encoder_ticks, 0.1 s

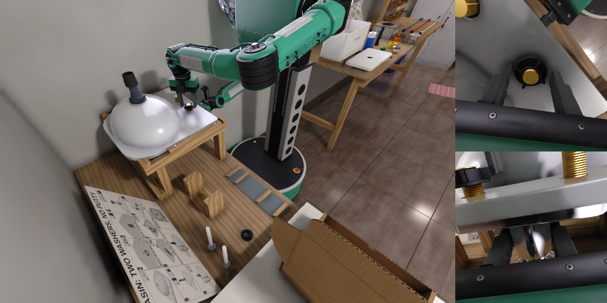R joints -22 -6 -12 108 16 11 -25, 514 -126 174, 99 8 12, 8 -100 -1, 44. L joints 83 9 -97 95 83 -82 -54, 507 -75 253, 0 0 -100, -62 78 0, 50. Torso joints 704. Base. Camera 879 667 751, -43 -56 -70, -76 65 -5
1800,1980,1915,3275,2229,2167,1759,44,2998,2148,941,3130,2990,1114,1429,50,704,0,0,2048

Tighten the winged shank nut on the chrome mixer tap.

1800,1980,1914,3275,2228,2174,1759,25,2984,2148,952,3129,2978,1101,1741,50,706,0,0,2048
